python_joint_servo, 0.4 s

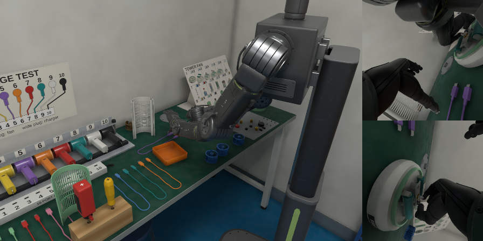R joints 14 7 -34 65 -51 -76 36, 488 -256 856, -11 -80 -59, 99 -13 0, 5, tips 15 27 90, 15 52 91, 5 37 62, -8 34 55, -18 33 50. L joints 22 -4 -41 46 -8 14 -1, 565 -93 886, 65 -27 -71, -40 68 -62, 81, tips 13 10 103, 18 -89 104, 3 -90 105, -11 -90 102, -24 -88 86. Torso joints 915. Base. Camera -105 964 1582, 43 -76 -48, -86 -51 2
right.servo_j([0.241, 0.115, -0.591, 1.126, -0.891, -1.326, 0.620])
right.gripper.move(0.005)
right.move_thumb(0.015, 0.027, 0.090)
right.move_index(0.015, 0.052, 0.091)
right.move_middle(0.005, 0.037, 0.062)
right.move_ring(-0.008, 0.034, 0.055)
right.move_little(-0.018, 0.033, 0.050)
left.servo_j([0.390, -0.077, -0.713, 0.795, -0.137, 0.236, -0.020])
left.gripper.move(0.081)
left.move_thumb(0.013, 0.010, 0.103)
left.move_index(0.018, -0.089, 0.104)
left.move_middle(0.003, -0.090, 0.105)
left.move_ring(-0.011, -0.090, 0.102)
left.move_little(-0.024, -0.088, 0.086)
torso.move(0.915)
base.move(0.000, 0.000, 0.000)

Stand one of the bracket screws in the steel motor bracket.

right.servo_j([0.252, 0.106, -0.591, 1.085, -0.897, -1.314, 0.645])
right.gripper.move(0.004)
right.move_index(0.015, 0.051, 0.091)
right.move_little(-0.017, 0.033, 0.050)
